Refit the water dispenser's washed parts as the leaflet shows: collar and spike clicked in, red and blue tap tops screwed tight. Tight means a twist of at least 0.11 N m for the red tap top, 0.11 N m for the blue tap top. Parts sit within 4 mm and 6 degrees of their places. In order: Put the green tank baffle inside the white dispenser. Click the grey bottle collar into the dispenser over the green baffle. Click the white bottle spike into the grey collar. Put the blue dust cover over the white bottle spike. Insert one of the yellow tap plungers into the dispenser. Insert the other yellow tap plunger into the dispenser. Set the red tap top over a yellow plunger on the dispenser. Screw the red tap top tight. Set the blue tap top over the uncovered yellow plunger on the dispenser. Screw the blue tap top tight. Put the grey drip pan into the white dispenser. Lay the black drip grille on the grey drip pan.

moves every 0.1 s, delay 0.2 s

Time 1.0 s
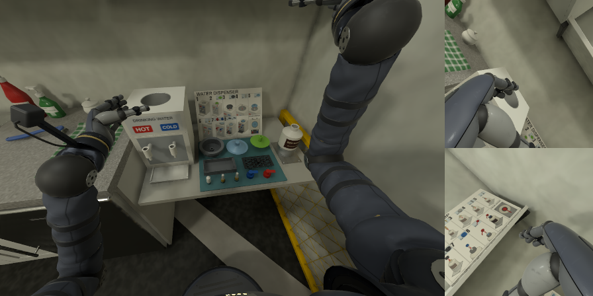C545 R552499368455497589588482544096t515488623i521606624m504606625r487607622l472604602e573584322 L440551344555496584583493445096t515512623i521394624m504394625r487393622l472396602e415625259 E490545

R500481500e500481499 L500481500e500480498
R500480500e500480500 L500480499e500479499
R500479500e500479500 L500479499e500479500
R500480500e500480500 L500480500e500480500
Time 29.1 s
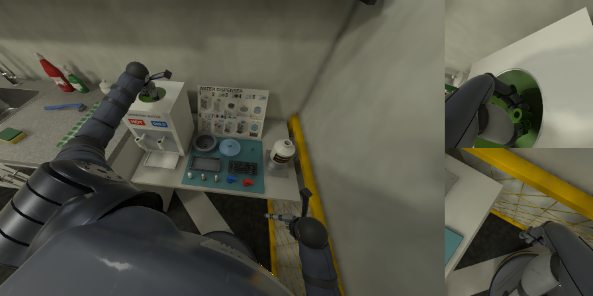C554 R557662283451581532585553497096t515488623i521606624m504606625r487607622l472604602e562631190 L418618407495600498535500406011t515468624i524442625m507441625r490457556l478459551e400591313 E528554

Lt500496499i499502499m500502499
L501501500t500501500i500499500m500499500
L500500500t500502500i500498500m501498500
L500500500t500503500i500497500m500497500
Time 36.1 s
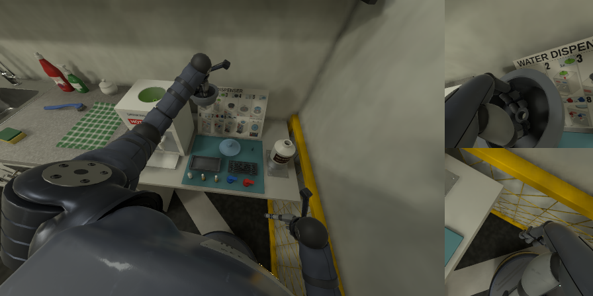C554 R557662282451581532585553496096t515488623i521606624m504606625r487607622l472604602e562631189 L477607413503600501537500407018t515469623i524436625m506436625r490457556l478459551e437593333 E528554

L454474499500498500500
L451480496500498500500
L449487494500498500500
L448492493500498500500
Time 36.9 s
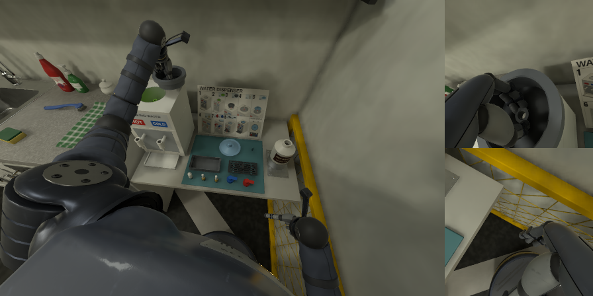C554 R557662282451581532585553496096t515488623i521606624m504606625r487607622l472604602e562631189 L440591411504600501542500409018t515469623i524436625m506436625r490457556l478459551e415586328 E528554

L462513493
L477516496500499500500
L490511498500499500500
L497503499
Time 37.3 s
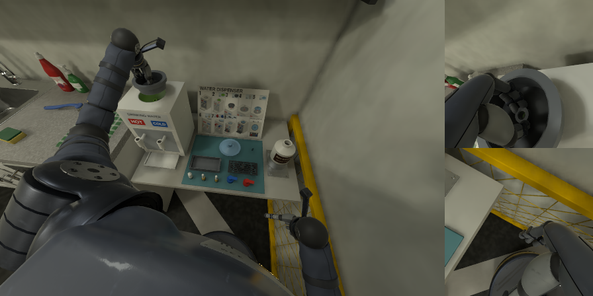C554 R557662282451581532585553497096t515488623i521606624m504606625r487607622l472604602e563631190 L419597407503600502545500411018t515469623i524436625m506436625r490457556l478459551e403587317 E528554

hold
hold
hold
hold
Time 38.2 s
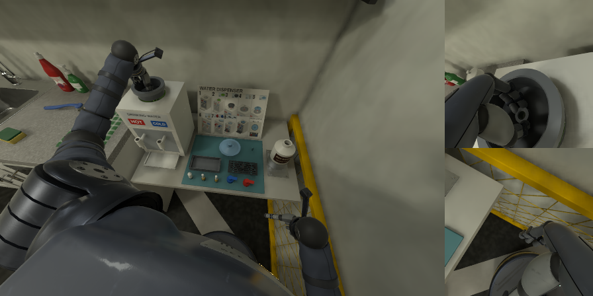C554 R557662282451581532585553496096t515488623i521606624m504606625r487607622l472604602e562631190 L417603407503600503546501411018t515469623i524436625m506436625r490457556l478459551e401589315 E528554

L500517500
L500515499
L500520500
L500521501t500484495m500510496l500499500
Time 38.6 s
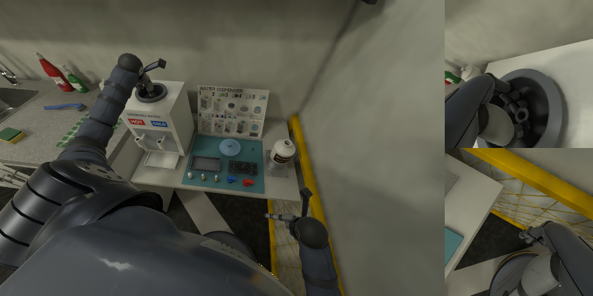C554 R557662283451581532585553497096t515488623i521606624m504606625r487607622l472604602e562631190 L417610407503600505546503411018t515468623i524436625m506436625r490457556l478459551e401593312 E528554

L500519501t502483495i498510497m499509497
L500511501
L500504501
L499502501
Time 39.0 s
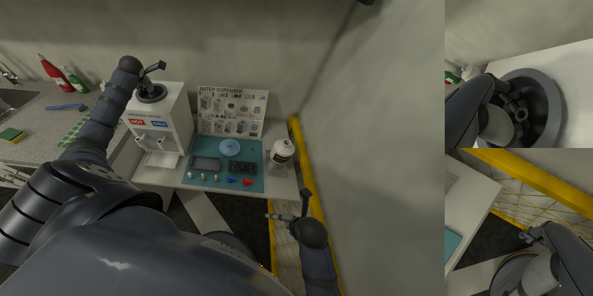C554 R557662283451581532585553497096t515488623i521606624m504606625r487607622l472604602e562631191 L417610408503600505546503411018t515468623i524435625m506435624r490457556l478458551e401593313 E528554

hold
L500502500
hold
Lt502486496i499507498m500506498
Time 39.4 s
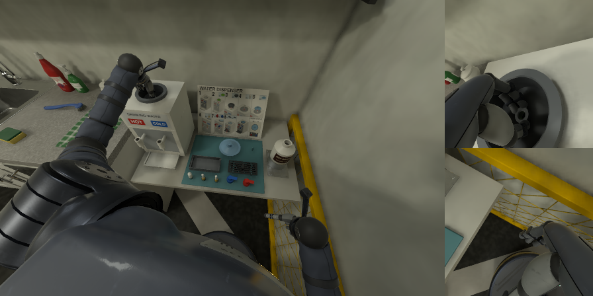C554 R557662282451581532585553496096t515488623i521606624m504606625r487607622l472604602e562631190 L418610407503600504545502411018t515469623i524436625m505436624r490457556l478458551e401592312 E528554

Lt501495499i500502500m500502500
Lt500501500i500499500m500499500
L500501500t500502500i500498500m500498500
Lt500503500i500497500m500497500
L500500500t500504500i500496500m500496500
L500497500t500507501i500496500m500495500r500502504l501502504
L500484500t500507501i500497500r500501504l500501503
L502469499t500504501m501498500r500502507l501502506
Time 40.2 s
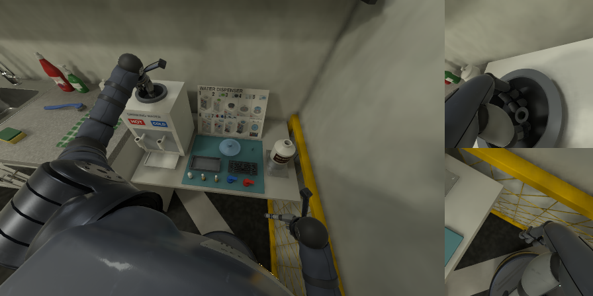C554 R557662282451581532585553496096t515488623i521606624m504606625r487607622l472604602e562631190 L418610407503600504546502411026t515473623i524432625m505432625r490457556l478458551e401592312 E528554

L514464494500499499500r500501504l500501503
L527468489501498498500r500500503l500500503
L540479485501498498500r500500502l501500502
L548490482501498498500t501500500i500499500r500500502l501500502
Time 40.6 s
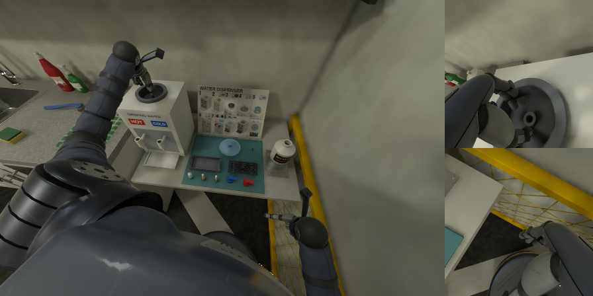C554 R557662282451581532585553496096t515488623i521606624m504606625r487607622l472604602e562631190 L422597405504600504547502412034t514478625i524429625m506429625r490459563l478461557e403588317 E528554

L551499479501498497500r500500502e517510508
L550503477501497496500r500500502l500500501e518512506
L546511474501497496500r500501501
L543518472501497497500r500501501
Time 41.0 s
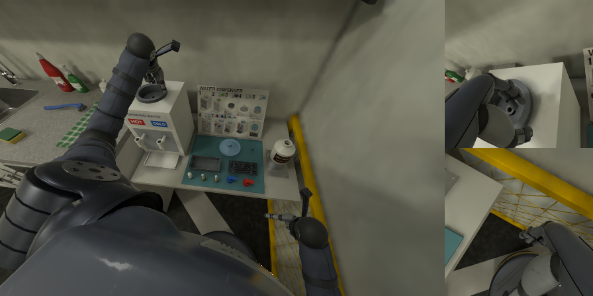C554 R557662282451581532585553496096t515488623i521606624m504606625r487607622l472604602e562631190 L442594397507600507550502413034t515478625i524429625m506429625r490459565l479461559e410592320 E528554

L537527470501497497500
L531532469501498497500
L524537467501498497500
L519539466501497497500
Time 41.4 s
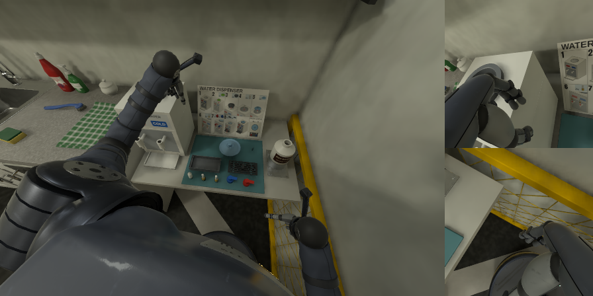C554 R557662282451581532585553496096t515488623i521606624m504606625r487607622l472604602e562631190 L458601386511599509553502416034t515478625i524428625m506429625r490460566l478461559e415600318 E528554

L513541465501497497500e494521468
L507541464501497497500e488518464
L499542464501498497500
L492541464501498497500
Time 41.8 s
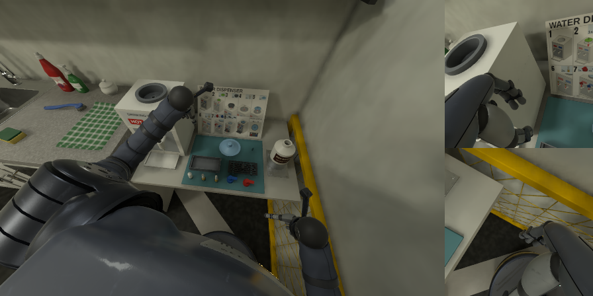C554 R557662282451581532585553496096t515488623i521606624m504606625r487607622l472604602e562631190 L467620370515598512557502418034t515478625i524428625m506429625r490460566l478461559e414612302 E528554

L487540464501497497500
L485540464502497497500
L484540464502497497500e475494449
L483540464501497497500
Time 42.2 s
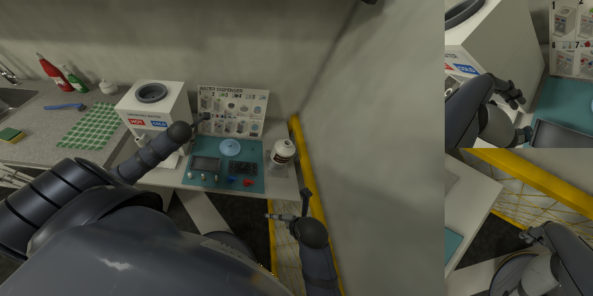C554 R557662282451581532585553496096t515488623i521606624m504606625r487607622l472604602e562631190 L465635356519597515560500420034t515478625i524428625m506429625r490460566l478461559e407615287 E528554

L484540465501498498500
L485540468502498498500
L491538479e496495471
L497533490500499499500e502501487
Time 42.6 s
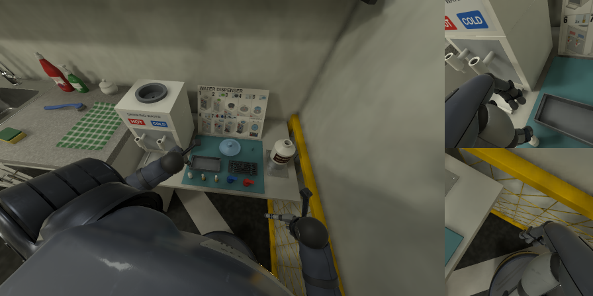C554 R557662282451581532585553496096t515488623i521606624m504606625r487607622l472604602e562631190 L458653341522596518563500423034t515478625i524428625m506429625r490460566l478461559e398612265 E528554

L501520498e504503495
Le502501498
L500500500
hold
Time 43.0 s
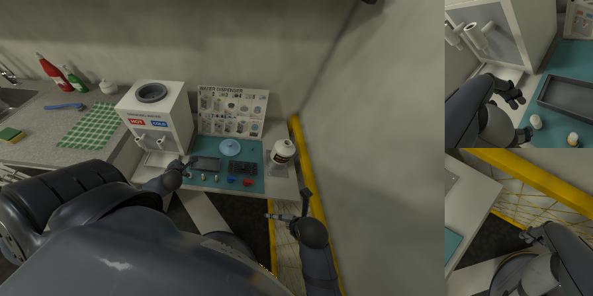C554 R557662282451581532585553496096t515488623i521606624m504606625r487607622l472604602e562631189 L456666335524595519564499423034t515478625i524428625m506429625r490460566l478461559e398611256 E528554

hold
hold
L501510503
L503520504501499500500
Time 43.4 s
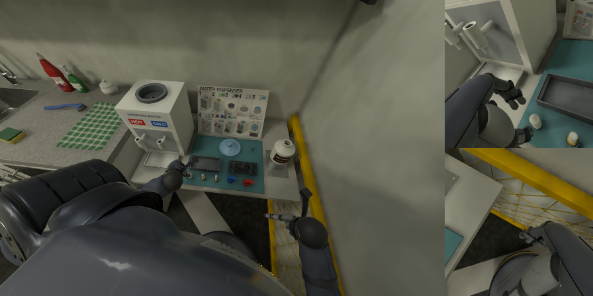C554 R557662282451581532585553496096t515488623i521606624m504606625r487607622l472604602e562631190 L456666335524595519564499423034t515478625i524428625m506429625r490460566l478461559e398611256 E528554

L504525504e510510502
L504525504
L504520504
L503515502
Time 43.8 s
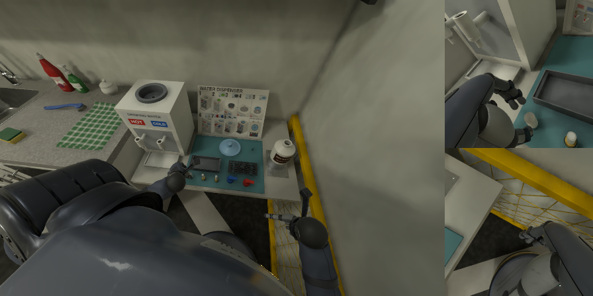C554 R557662282451581532585553496096t515488623i521606624m504606625r487607622l472604602e562631190 L457675337523595520565500424034t515478625i524428625m506429625r490460566l478461559e402615257 E528554

hold
L500502500
hold
hold
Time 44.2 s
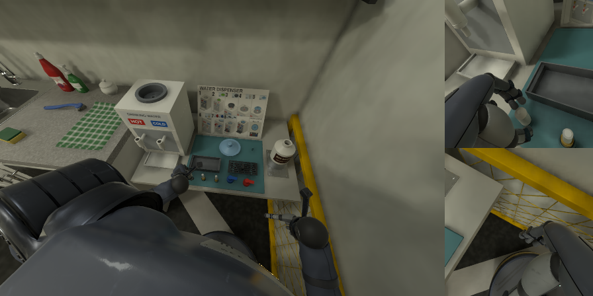C554 R557662282451581532585553496096t515488623i521606624m504606625r487607622l472604602e562631190 L458680338523595520565500424034t515478625i524428625m506429625r490460566l478461559e403616257 E528554

Lt500495500i500505500m500503501
Lt500494500m500504501
Lt500494500i500505500m500505500
Lt500495500i500506500m500506500
Lt500495500i500505500m500506500
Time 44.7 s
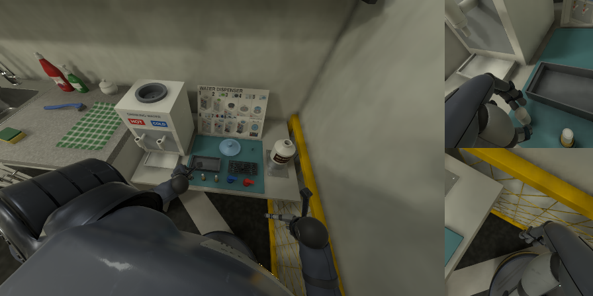C554 R557662282451581532585553496096t515488623i521606624m504606625r487607622l472604602e562631190 L458680338523595520565500424026t515473625i524433625m506432626r490460566l478461559e404616257 E528554

Lt500495500i500506500m500505500
Lt500495500i500506500m500506500
Lt500499500i499504500m500504500
Lt501488496i498505498m500505497r500500499l501500499
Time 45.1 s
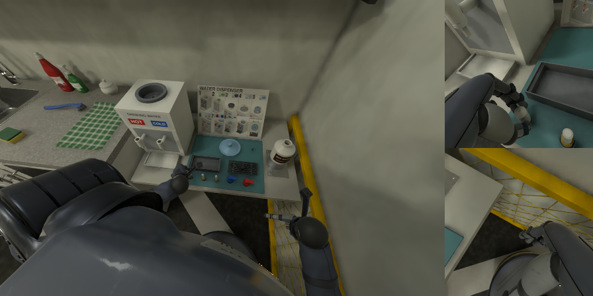C554 R557662282451581532585553496096t515488623i521606624m504606625r487607622l472604602e562631190 L458680338523595520565500424015t515469625i524439626m506438626r490460566l478461559e404616257 E528554

Lt502477491i498509496m499509495r500500497l501500497
L500498500t503470487i498512494m499512493
L500489500i498513495r500500497
L500478501t502473489i497514495m499514493r500500497l501500498
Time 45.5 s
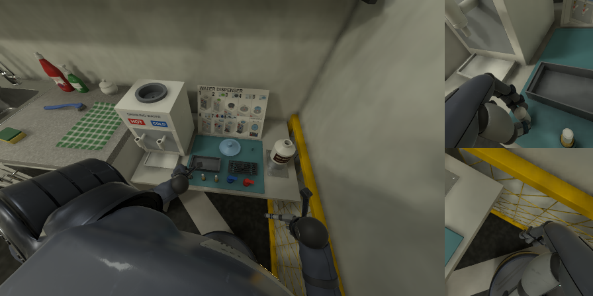C554 R557662282451581532585553496096t515488623i521606624m504606625r487607622l472604602e562631190 L458680338523595520565500424012t516466624i524440625m506440625r490460564l479461557e403616257 E528554

L502467505i497515495m499515493l501499498e493495508
L505460510r500500497l500500498e496497515
L509457520500499500500t503474489l500500498e504503524
L512458528500498500500r500499497l500500498e512509532
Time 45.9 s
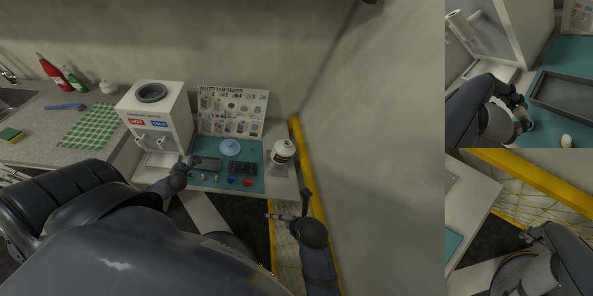C554 R557662282451581532585553497096t515488623i521606624m504606625r487607622l472604602e562631190 L459669339524595520565500424011t515466624i524440625m505439625r490460561l479460555e401615260 E528554

L514458532499498500500e517511538
L514458532499498501500e520510540
L514458532500498501500r500499498l500499499e522507542
L513459531500498500500e524505543
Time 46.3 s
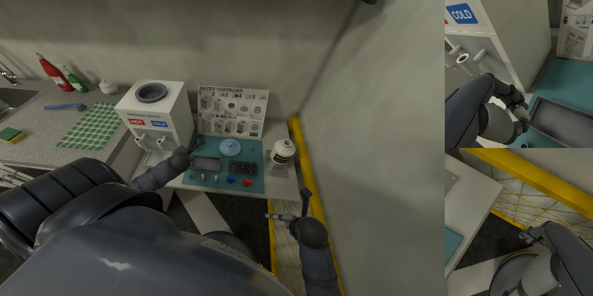C554 R557662282451581532585553496096t515488623i521606624m504606625r487607622l472604602e562631190 L464650351523595520567500426011t515466624i524440626m505440625r490459558l479460553e408619275 E528554

L510458531500498500500e523501544
L507456532500498500500r500499499l500499499e522496544
L502456531500498500500e519490542
L497456530500498500500e515486539
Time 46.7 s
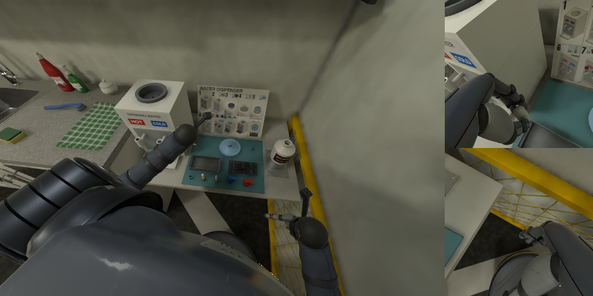C554 R557662282451581532585553496096t515488623i521606624m504606625r487607622l472604602e562631190 L468632365522595521569500428011t515466624i524440626m505440625r490459557l478459552e418619294 E528554

L490456529500498500500e510483536
L485456528500497500500e506480533
L480457526e498476529
L475458524501498500500e482465527
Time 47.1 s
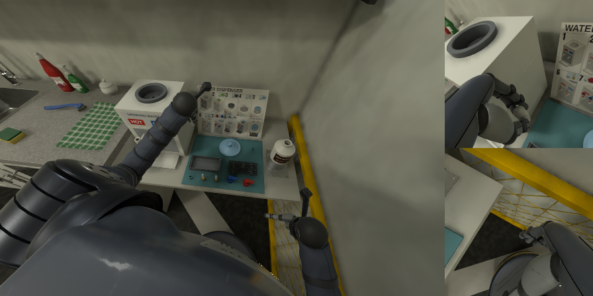C554 R557662282451581532585553496096t515488623i521606624m504606625r487607622l472604602e562631190 L466613378521595521572500430011t515466624i524440626m505440625r490458556l478458551e422612310 E528554

L471461523500498500500e476462523
L468463523500498500500e481467517
L464468523500498500500e485475510
L460476523501497500500e485480504
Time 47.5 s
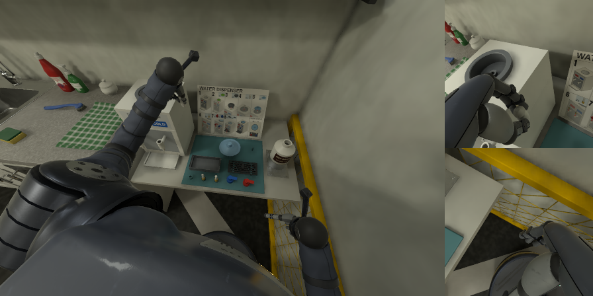C554 R557662282451581532585553496096t515488623i521606624m504606625r487607622l472604602e562631190 L456597387520595522574500433011t515466624i524440626m505440625r490458556l478458551e416601318 E528554

L455486523501497500500
L452494522500498500500
L450501521500498501500
L452506519501498501500
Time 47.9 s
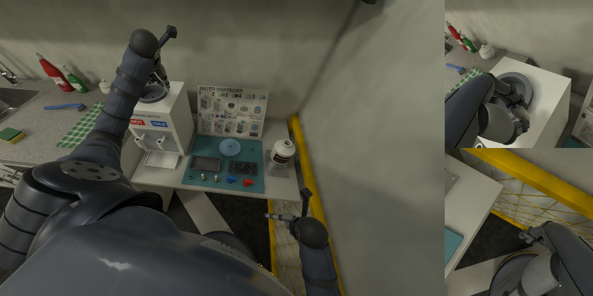C554 R557662282451581532585553497096t515488623i521606624m504606625r487607622l472604602e562631190 L436587398519595523576500436011t515466624i524440626m505440625r490458556l478458551e408591320 E528554

L464513514501498500500
L477517509
L489512505500499501500
hold
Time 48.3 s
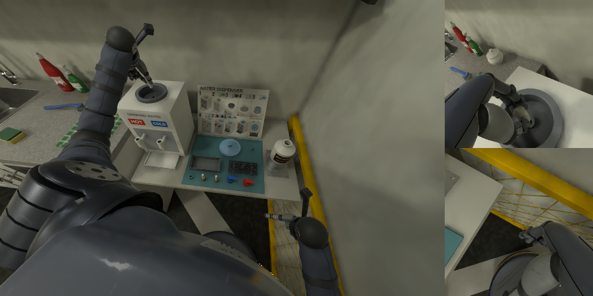C554 R557662282451581532585553496096t515488623i521606624m504606625r487607622l472604602e562631190 L420589405519595523578500437011t515466624i524440626m505440625r490458556l478458551e404589317 E528554

hold
hold
L500500499
L500502499
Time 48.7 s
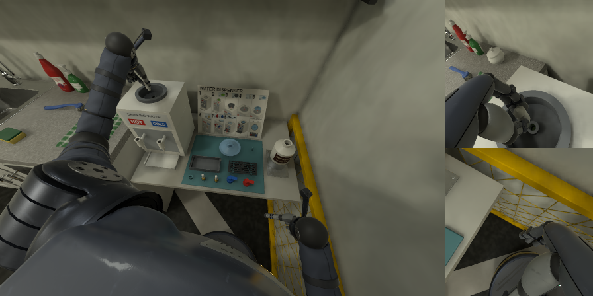C554 R557662282451581532585553496096t515488623i521606624m504606625r487607622l472604602e562631190 L417592406518596523578500438011t515466624i524440626m505440625r490458556l478458551e403590316 E528554

L503509499502500503500
L505518499504500506500
L504522499503500505500e498509490
L502522500i497515493r499499500e498507492
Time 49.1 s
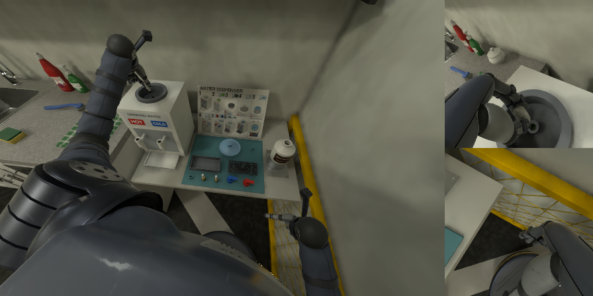C554 R557662282451581532585553496096t515488623i521606624m504606625r487607622l472604602e562631190 L417595406515596525578504438011t515466624i524440626m505440625r490458556l478458551e403593314 E528554

L500520500
L500519500
L500518500
L500519499
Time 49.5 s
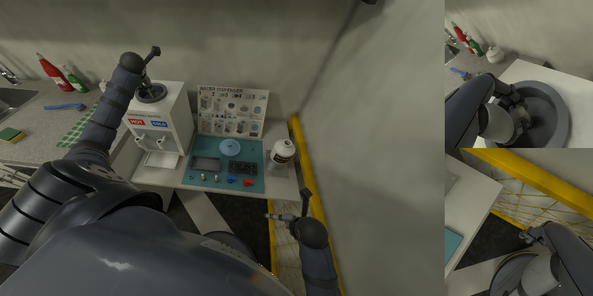C554 R557662282451581532585553496096t515488623i521606624m504606625r487607622l472604602e562631190 L418604406512596527578507438011t515466624i524440625m505440625r490457556l478458551e402596310 E528554

L500519500
L500516500t502474489i497515495m500514494
L500509501
L500501501
